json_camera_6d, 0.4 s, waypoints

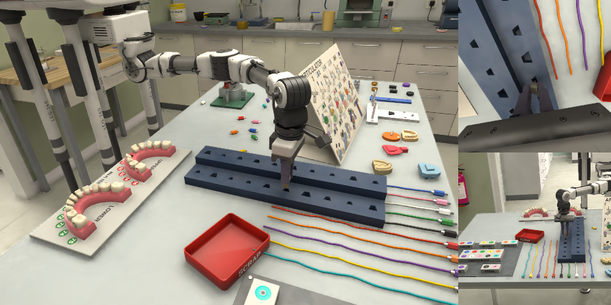R 146 60 779, 5 85 53, -47 49 -74, 15. Base. Camera 531, -5 -85 -52
{"arm": {"position": [0.146, 0.060, 0.779], "rotation": [0.883, 0.213, -0.419, -0.467, 0.487, -0.738], "gripper": 0.015}, "base": [0.000, 0.000, 0.000]}

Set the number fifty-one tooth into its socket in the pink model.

{"arm": {"position": [0.089, 0.004, 0.770], "rotation": [0.780, 0.301, -0.549, -0.625, 0.438, -0.646], "gripper": 0.000}, "base": [0.000, 0.000, 0.000]}
